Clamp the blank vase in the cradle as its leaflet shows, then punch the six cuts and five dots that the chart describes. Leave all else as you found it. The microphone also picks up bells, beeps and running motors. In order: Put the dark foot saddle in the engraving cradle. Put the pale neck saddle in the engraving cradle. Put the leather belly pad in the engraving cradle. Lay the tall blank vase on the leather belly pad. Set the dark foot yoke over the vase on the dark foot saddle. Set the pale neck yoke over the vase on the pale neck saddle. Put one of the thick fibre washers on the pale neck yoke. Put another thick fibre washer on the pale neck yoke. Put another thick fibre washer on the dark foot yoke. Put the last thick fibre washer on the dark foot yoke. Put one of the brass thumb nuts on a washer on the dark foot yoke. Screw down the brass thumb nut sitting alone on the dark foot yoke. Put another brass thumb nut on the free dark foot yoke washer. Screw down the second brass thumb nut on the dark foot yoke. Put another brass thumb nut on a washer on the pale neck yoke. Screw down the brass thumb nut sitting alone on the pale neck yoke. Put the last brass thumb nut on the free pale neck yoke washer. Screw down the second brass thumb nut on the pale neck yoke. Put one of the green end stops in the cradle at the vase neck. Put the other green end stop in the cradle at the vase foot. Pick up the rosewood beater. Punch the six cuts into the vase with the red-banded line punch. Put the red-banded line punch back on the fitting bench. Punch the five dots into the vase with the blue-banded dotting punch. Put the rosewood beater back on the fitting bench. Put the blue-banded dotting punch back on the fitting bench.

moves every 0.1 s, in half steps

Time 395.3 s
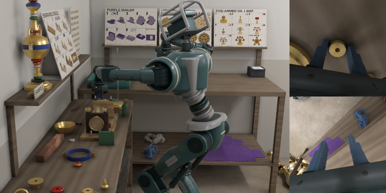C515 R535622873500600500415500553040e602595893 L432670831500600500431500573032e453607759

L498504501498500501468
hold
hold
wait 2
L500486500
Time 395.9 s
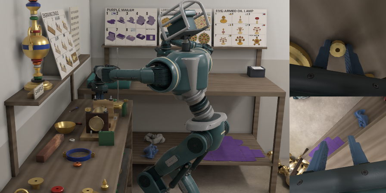C515 R535622873500600500415500553040e602595893 L432670831500600500431500573028e453607759

L500466500502498499500
L500444500
L500434497
L507428481499492498500
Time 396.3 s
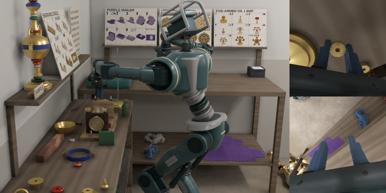C515 R535622874500600500415500553040e602595893 L432659830500600501430500572028e452602758

L514426459499482498500
L523436432500472500500
L529448414500466500500
L531458404499462498500e474470399
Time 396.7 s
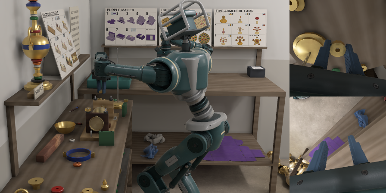C515 R535622873500600500415500553040e602595893 L437646815500600501417499556028e446596743

L531458404499460498500e482472402
L533458403499460498500
L534458405499460498500
L534458405499460498500
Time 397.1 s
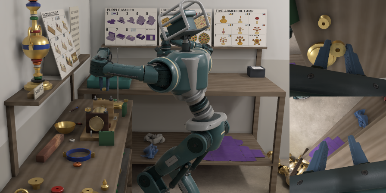C515 R535622873500600500415500553040e602595893 L444638795500600500405500530028e443591723

L531460407499462498500
L526464420499468498500
L522472434499472498500
L518480453499480498500
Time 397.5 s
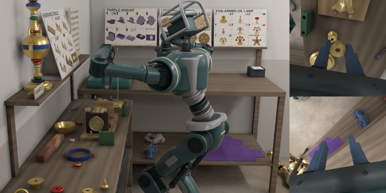C515 R535622873500600500415500553040e602595893 L449631780500600500400500508028e445588707

L511486470500486500500
L505494485
hold
L500500500
hold
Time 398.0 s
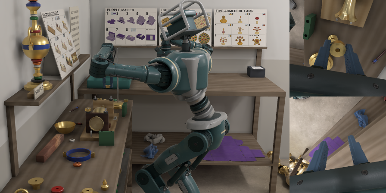C515 R535622873500600500415500553040e602595893 L450629777500600500400500504028e446588703

B500501501
B498505511
B495511527
B491518546
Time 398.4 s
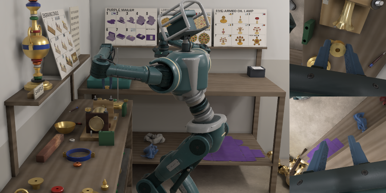C515 R529622869500600500412500548040e597595892 L449629768500600500400500499028e447588697

B488524558
B487526563
B488524559
B491519548
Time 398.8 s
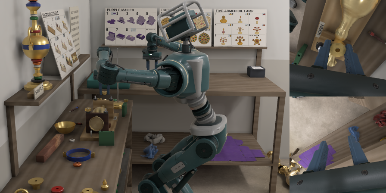C515 R511622850500600501405500532040e574595885 L449630737500600500402500482028e460588667

B494512531
B498506515
B499506515
B498512529
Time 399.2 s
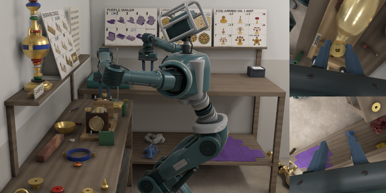C515 R505622844500600500404500527040e565595881 L450629727500600500403500476028e466588656

B496521547
B495527560
B495529563
B495526559
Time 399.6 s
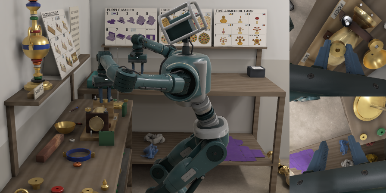C515 R488622822500600500401500510040e543595871 L454630698500600500408500460028e480588633

B496521547
B498512528
hold
hold
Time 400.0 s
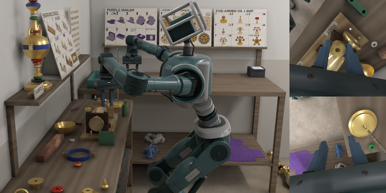C515 R482622812500600501400500503040e530595862 L457630686500600500411500454028e491588619

hold
hold
hold
hold
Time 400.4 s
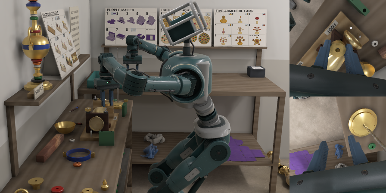C515 R483622812500600500400500503040e531595863 L457629686500600500411500454028e490588620

L493504514
L490508525
L488512526
L492514518501498502500
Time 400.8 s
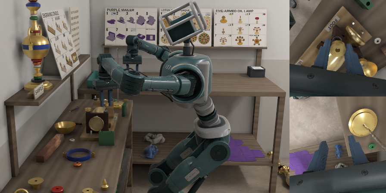C515 R483622812500600500400500503040e531595862 L455631690500600500411500454028e487588623

L494516508
L497518503
L500516500
L502512499
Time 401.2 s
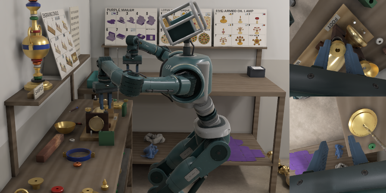C515 R483622812500600500400500503040e531595862 L454635691500600501412500453028e487590623

L500510500
L500512500
hold
hold
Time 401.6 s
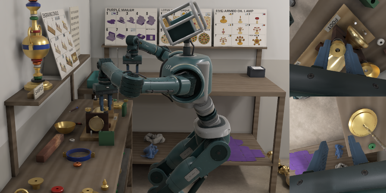C515 R483622812500600500400500503040e531595862 L455637691500600501412500453028e487591623

hold
L499500498500522500500
L499500498500558500500
L499502498500586500500
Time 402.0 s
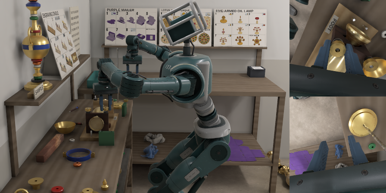C515 R483622812500600500400500503040e531595862 L454637691500600501402500478028e487591623

L499502498500596500500
L499502498500598500500
L499502498500598500500
L499500498500598500500
